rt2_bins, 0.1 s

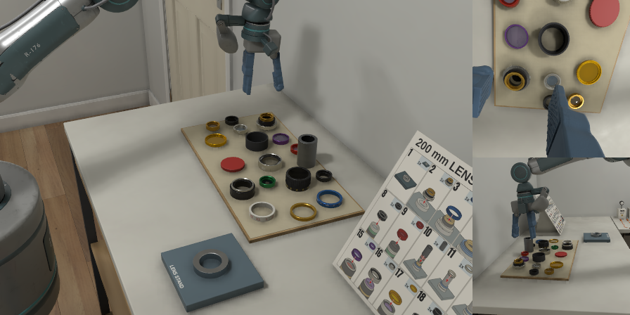R 718 151 145, -10 1 -100, -98 19 10, 66. Base. Camera 172 -1038 757, 33 78 -53, 92 -40 0

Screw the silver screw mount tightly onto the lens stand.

0 135 131 122 129 129 148 68 128 128 128
